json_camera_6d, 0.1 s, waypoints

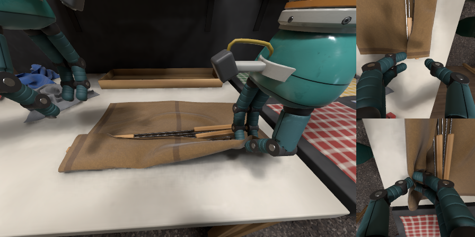R 117 34 198, 0 75 66, -5 -66 75, 0, tips 0 -11 144, 12 2 145, -12 1 145. L -178 -30 182, 1 82 58, 6 58 -82, 33, tips 0 25 145, 12 -24 147, -12 -24 146. Base. Head -3 40. Camera 212, 0 -77 -64
{"right": {"position": [0.117, 0.034, 0.198], "rotation": [-0.999, 0.030, -0.039, -0.049, -0.658, 0.751], "gripper": 0.000, "thumb": [0.000, -0.011, 0.144], "index": [0.012, 0.002, 0.145], "middle": [-0.012, 0.001, 0.145]}, "left": {"position": [-0.178, -0.030, 0.182], "rotation": [0.998, -0.040, 0.041, 0.057, 0.576, -0.816], "gripper": 0.033, "thumb": [0.000, 0.025, 0.145], "index": [0.012, -0.024, 0.147], "middle": [-0.012, -0.024, 0.146]}, "base": [0.000, 0.000, 0.000], "head": [-0.051, 0.698]}

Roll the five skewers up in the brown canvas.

{"right": {"position": [0.118, 0.063, 0.193], "rotation": [-0.999, 0.028, -0.042, -0.049, -0.731, 0.681], "gripper": 0.000, "thumb": [0.000, -0.003, 0.140], "index": [0.012, -0.004, 0.142], "middle": [-0.012, -0.005, 0.142]}, "left": {"position": [-0.177, -0.030, 0.182], "rotation": [0.998, -0.041, 0.040, 0.056, 0.571, -0.819], "gripper": 0.033, "thumb": [0.000, 0.026, 0.145], "index": [0.012, -0.024, 0.146], "middle": [-0.012, -0.024, 0.147]}, "base": [0.000, 0.000, 0.000], "head": [-0.049, 0.695]}
